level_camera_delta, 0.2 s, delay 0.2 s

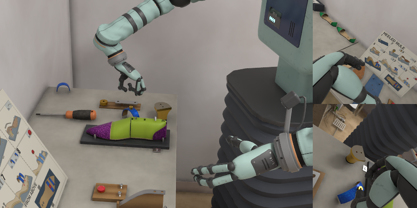R -54 679 1326, -7 100 0, 90 7 -44, 18, tips 14 18 90, 14 60 92, 5 37 62. L 125 456 662, -58 36 73, 67 -31 68, 81, tips 13 10 103, 18 -89 104, 3 -89 105. Base. Camera 769, 2 47 88, 100 -5 0

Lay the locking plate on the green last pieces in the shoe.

R490512538496566496501t500500500i500501500m500500501 L500500500500500500500 B500500500
